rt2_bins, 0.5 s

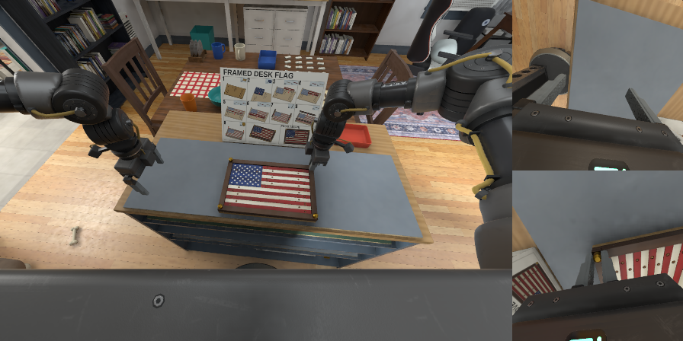R 532 -215 61, 0 0 -100, -100 10 0, 15. L 438 337 134, 0 0 -100, 99 -10 0, 110. Base. Head 0 56. Camera 119 1 637, 56 0 -83, 0 -100 0

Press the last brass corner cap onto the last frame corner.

0 128 128 135 128 128 128 255 128 128 128 128 128 128 0 128 128 128 128 128
